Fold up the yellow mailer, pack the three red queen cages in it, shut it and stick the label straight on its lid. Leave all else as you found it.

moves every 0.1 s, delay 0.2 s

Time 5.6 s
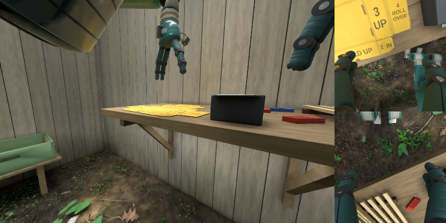C508 R557484274500600501450499587126t500425646i512574647m488574647e602439215 L504478347499600500550500414126t500575645i512426647m488426647e431428333 E560508

hold
R500498500 L500498500
R500493500e500502503 L500493500e499491497
R500486500e500500504 L499486500e499482496
R500480500e499493503 L499480500e498478497
R499475500500500499500e497488502 L500476500500500499500e499478499
R499474500e496485502 L500474500e499478500
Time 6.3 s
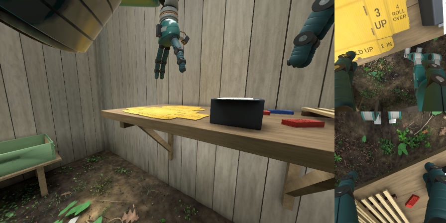C508 R556482274500600501450499587126t500425646i512574647m488574647e601442216 L503477346499600500550500414126t500575645i512426647m488426647e431426331 E560508

R500475500e497482500 L500475500e499478500
R500478500501500500500e497482498 L500478499501500500500e499480501
R500481500e497483498 L500480499e498481502
R499479499500500499500e496481498 L499478500e498480502
R499477500e495480498 L500478500e498480502
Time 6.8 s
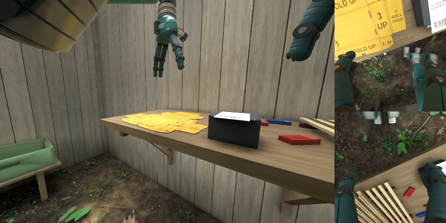C508 R555481273501600502450499587126t500425646i512574647m488574647e598445215 L502475345500600501550501414126t500575645i512426647m488426647e429427331 E560508

R500480500e495481497 L500481500500500499500e498482503
R500480500e495481496 L500480500e498482504
R500479500e493479495 L500479500e498482505
R499479500e492479494 L499479500e499484507
R499480500e491480494 L500479500e500487509
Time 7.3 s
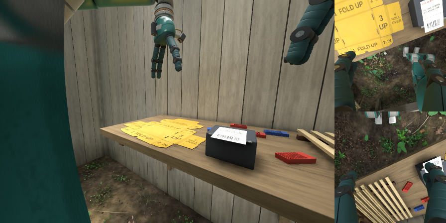C508 R553483272502600501450500587126t500425646i512574647m488574647e593447213 L500477345501600501550500414126t500575645i512426647m488426647e427430332 E560508

R500481500e490482493 L500481500e502491511
R501487500500500501500e490486492 L501488500499500501500e504498514
R502494501e491492493 L502494501e506505514
R502502501499500501500e496502498 L502501501499500502500
R501504501e500506501 L502503500
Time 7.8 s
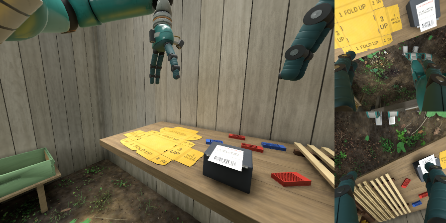C508 R552490271501600502450499587126t500425646i512574647m488574647e587454208 L499484344500600500550500414126t500575645i512426647m488426647e426443337 E560508

hold
L499496500
hold
E428500
hold
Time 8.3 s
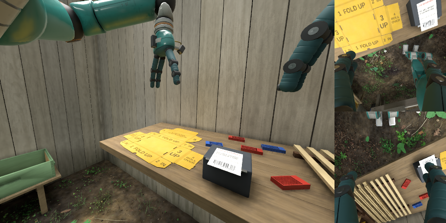C508 R552491272500600501450500587126t500425646i512574647m488574647e587456209 L499485344499600500550500413126t500575645i512426647m488426647e428445339 E560508

hold
hold
hold
hold
hold
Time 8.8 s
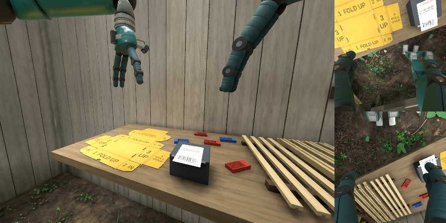C508 R540491282500600501430500571126t500425646i512574647m488574647e588456230 L470485339499600499570500429126t500575645i512426647m488426647e402444316 E546508

B500502501
B499507503
B498512506
R498499501500500500500 B497516508
B496520510
R500500500 B495524512
